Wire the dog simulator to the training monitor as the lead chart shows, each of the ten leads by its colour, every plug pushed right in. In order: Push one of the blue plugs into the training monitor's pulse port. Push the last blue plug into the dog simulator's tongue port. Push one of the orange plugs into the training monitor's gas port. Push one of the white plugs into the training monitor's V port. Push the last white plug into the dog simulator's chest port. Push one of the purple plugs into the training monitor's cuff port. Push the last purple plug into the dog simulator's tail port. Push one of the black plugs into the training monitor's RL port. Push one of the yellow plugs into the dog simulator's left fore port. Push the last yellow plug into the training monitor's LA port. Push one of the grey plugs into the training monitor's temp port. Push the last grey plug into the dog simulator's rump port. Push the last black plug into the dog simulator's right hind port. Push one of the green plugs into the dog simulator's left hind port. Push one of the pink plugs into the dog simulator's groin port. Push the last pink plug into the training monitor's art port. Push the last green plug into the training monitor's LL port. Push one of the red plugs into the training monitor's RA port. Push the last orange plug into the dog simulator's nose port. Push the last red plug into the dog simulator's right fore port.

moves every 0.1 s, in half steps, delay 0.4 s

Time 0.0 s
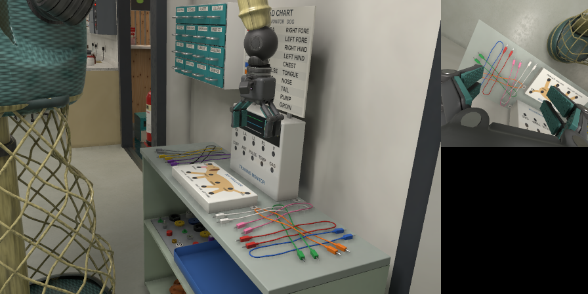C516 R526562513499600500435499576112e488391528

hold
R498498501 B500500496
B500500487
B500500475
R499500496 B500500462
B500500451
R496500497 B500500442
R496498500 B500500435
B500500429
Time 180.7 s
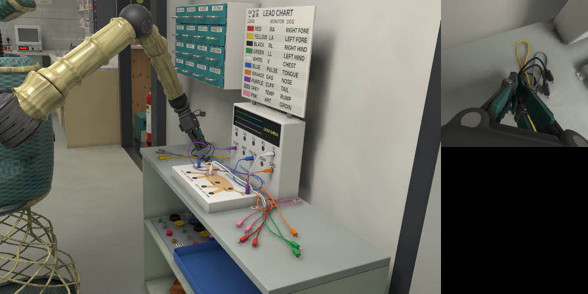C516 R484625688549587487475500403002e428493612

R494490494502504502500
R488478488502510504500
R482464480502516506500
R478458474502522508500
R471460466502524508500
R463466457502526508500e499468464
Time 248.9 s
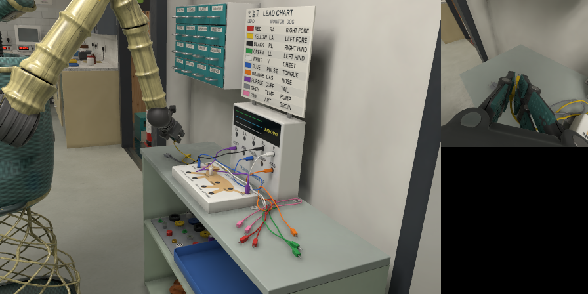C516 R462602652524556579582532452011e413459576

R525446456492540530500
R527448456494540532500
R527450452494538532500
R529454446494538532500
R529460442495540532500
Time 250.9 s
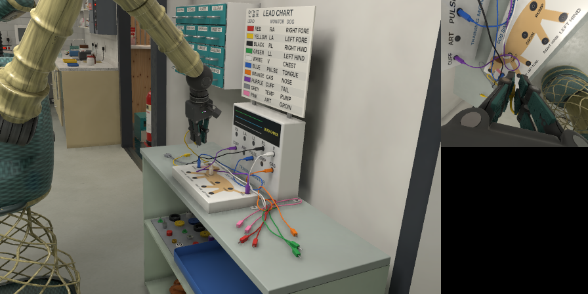C516 R486592588495594532419515443011e423461503

R496542506e526516520
R496530506e518512510
R498522502e512510504
R500516500e508508502
Re504502500
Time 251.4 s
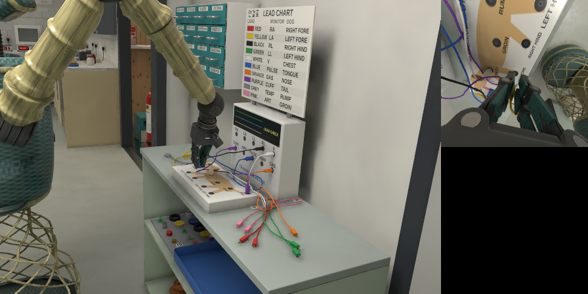C516 R486609585483593534410499457011e435470505

hold
hold
hold
hold
hold
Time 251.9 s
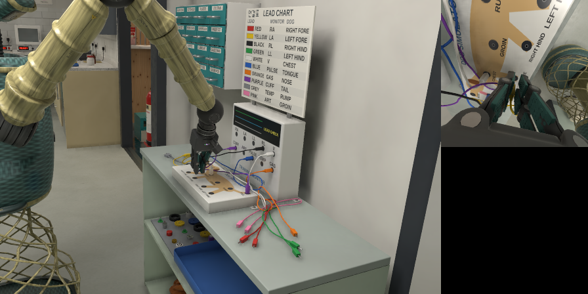C516 R486613585484593534410500457011e438472506

hold
R500502500498500502500
R498504502498500504500
R498506502498500506500
R500508502498500508500
R502506502498500506500
R500506500
R498504500
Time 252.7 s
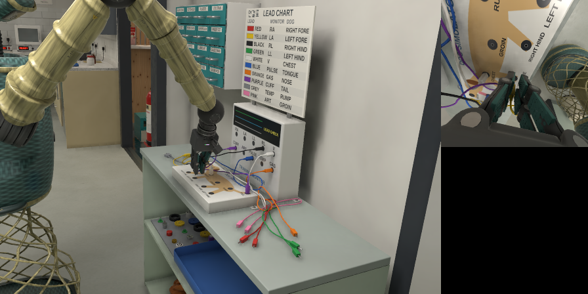C516 R485614585481593533410497457011e439472507

R498504500
R500506500
R500506500
R498504502
R498504502
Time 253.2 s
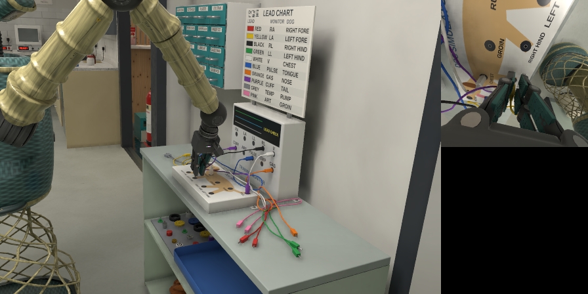C516 R486615585479592532410494457011e440474508

R500506500
R500506500
R500506500
hold
hold
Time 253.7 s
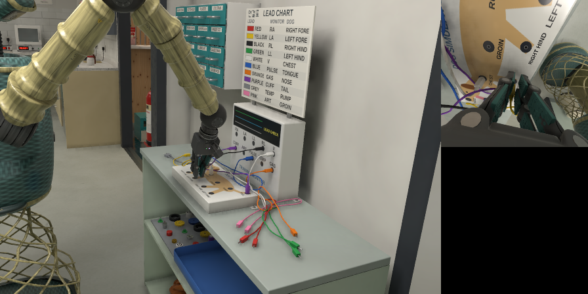C516 R486617585479592532410494457011e442475508

hold
R500508500
R500512500
R500514500
R500516500
R500518500
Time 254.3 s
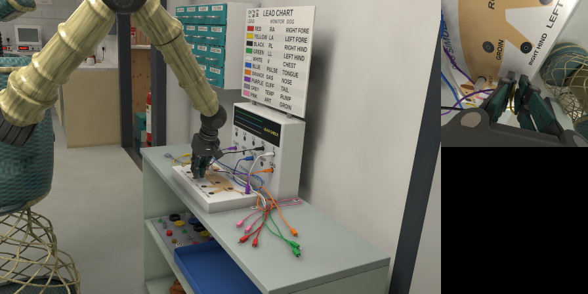C516 R486617585478592532410494457011e442475508

R500520500
R500516500
hold
hold
R498506500
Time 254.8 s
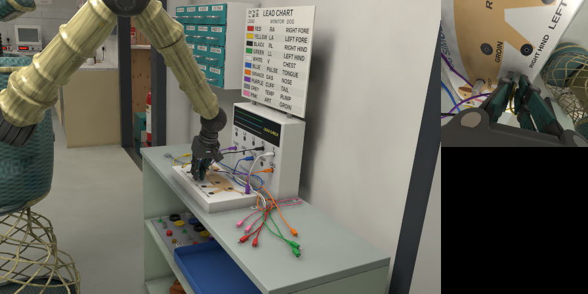C516 R486620585478592533410494456011e444477507

R498500500498500500516
R498500500500500500500
hold
hold
R500496502
R500490502
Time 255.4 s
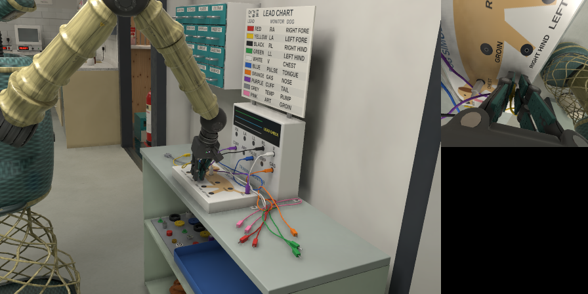C516 R486620585478592533410494457024e443477507

R500486500
R500490500
hold
hold
hold
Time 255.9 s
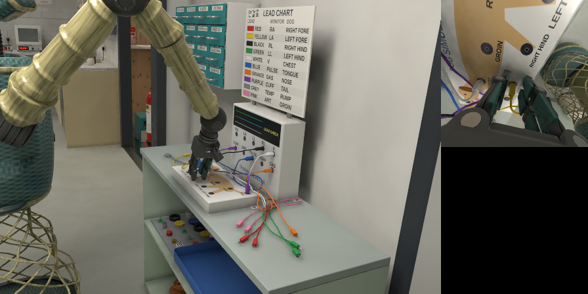C516 R486619585478592533410495457027e443476507

R500478498
R502454494
R504428488
R504412490
R498404506498504504500
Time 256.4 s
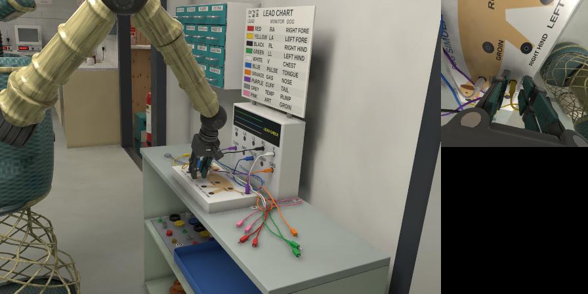C516 R486616585478592533410495457027e441475506

R492408526498508510500e458462515
R487438544496516522500
R481472552493526534500
R483494550493532540500
R481502546495532540500
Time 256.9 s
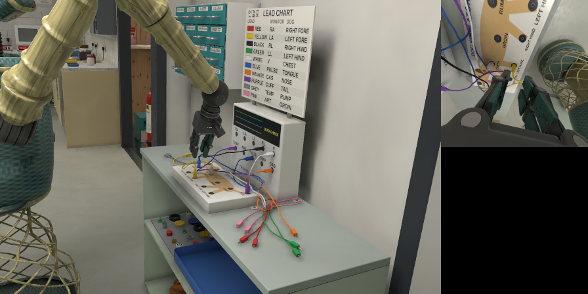C516 R486593585477591533409492460027e429465504

R479502544495532540500
R481502544495532540500
R483502544495534540500
R483502544495534540500
R483500544495532540500e526520522
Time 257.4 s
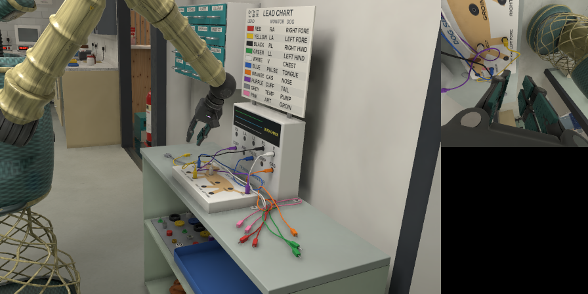C516 R481589597458583537409461484027e433466513

R483500544495532538500e522518520
R485500546495534538500e522518514
R485498544495534538500
R487498544495534538500
R487498546497536538500
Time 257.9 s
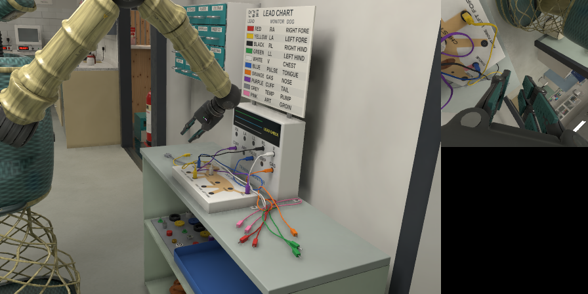C516 R476589610442565550433428516027e442472522

R487498548497536538500
R489498546495536538500
R491498546495534538500e512514504
R491498548497534538500e512514504
R493498548497536536500
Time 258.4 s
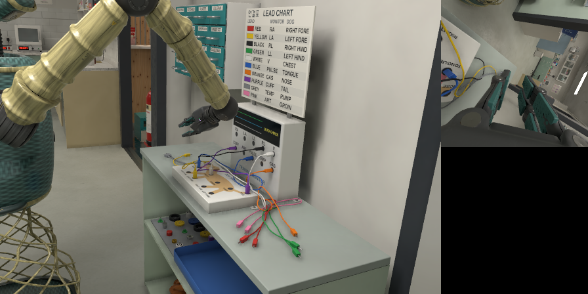C516 R473589622441547565468412535027e446476524

R493498546495536536500
R491500546495536536500
R491502548495536536500
R493506548495536536500e514516496
R491510546497536536500e516518498
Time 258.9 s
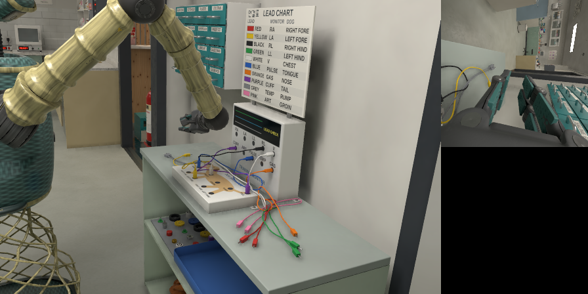C516 R471588636453529583519411542027e450481525

R491514544497536536500
R491516544495536538500
R491518542495536538500
R489522538495536536505e518522510
R489526536495536536500e514516522
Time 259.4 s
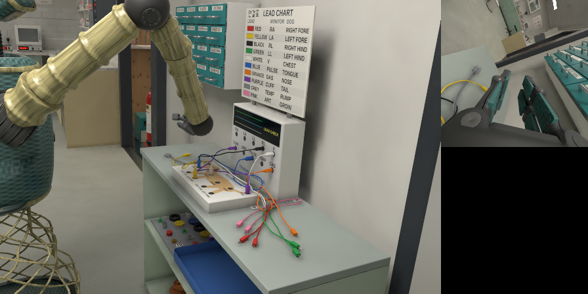C516 R469590649474519595561427531027e455486524

R487530536495536536505e509512536
R490530532495536536500e505504548
R490532530495536538506
R490534528495536536500
R490538530493534536508
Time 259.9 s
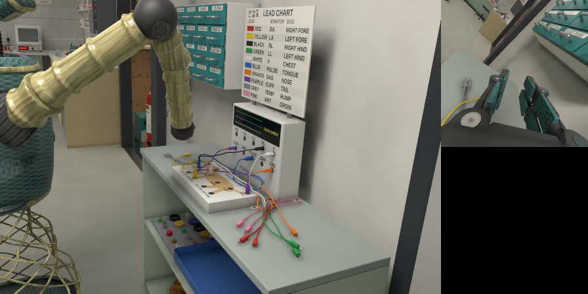C516 R467596660501519598589456508037e459491529

R490544532493534536500
R487552536495532534500
R493562540498522522500
R501566540498510510500
R510554530
